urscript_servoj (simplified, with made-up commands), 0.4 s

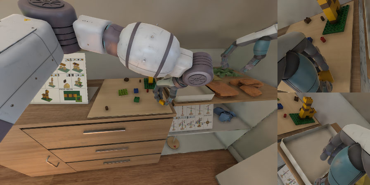R joints 123 61 -58 96 98 -83 -9, 758 -332 1091, 0 0 -100, 71 70 0, 45, tips 21 25 153, 30 90 154, 6 90 154. L joints 146 17 -106 112 80 -102 138, 671 -37 910, 0 0 -100, -68 -73 0, 25, tips 22 -34 153, 30 -80 155, 6 -80 155. Torso joints 284. Base. Camera 262 18 1249, 79 16 -59, 20 -98 0
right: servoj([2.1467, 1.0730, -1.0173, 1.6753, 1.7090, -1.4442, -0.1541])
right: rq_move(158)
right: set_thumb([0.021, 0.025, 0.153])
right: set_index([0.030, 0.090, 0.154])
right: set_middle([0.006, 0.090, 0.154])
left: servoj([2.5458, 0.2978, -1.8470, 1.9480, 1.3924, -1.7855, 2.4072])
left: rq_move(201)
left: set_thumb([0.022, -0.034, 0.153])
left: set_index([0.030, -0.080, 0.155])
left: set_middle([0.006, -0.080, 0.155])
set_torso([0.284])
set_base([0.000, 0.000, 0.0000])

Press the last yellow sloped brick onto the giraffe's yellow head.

right: servoj([2.1474, 1.0731, -1.0172, 1.6767, 1.7086, -1.4447, -0.1529])
right: set_index([0.030, 0.091, 0.154])
left: servoj([2.5850, 0.3356, -1.8400, 1.9686, 1.3565, -1.7306, 2.2476])
left: rq_move(232)
left: set_thumb([0.025, -0.063, 0.143])
left: set_index([0.030, -0.061, 0.148])
left: set_middle([0.006, -0.068, 0.151])
set_base([0.000, 0.000, 0.0001])
